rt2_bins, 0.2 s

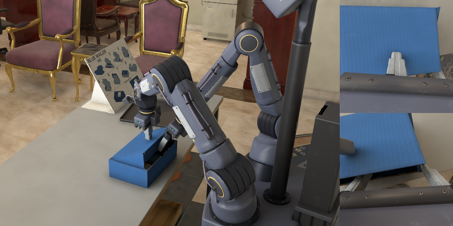R 447 -86 99, 47 -1 -88, -1 -100 0, 110. L 493 -12 143, 7 -18 -98, -1 -98 18, 0. Base. Camera -312 1180 945, 46 -77 -44, -85 -52 2

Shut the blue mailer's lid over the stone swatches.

0 119 124 130 128 128 128 1 126 127 122 130 129 141 255 128 128 128
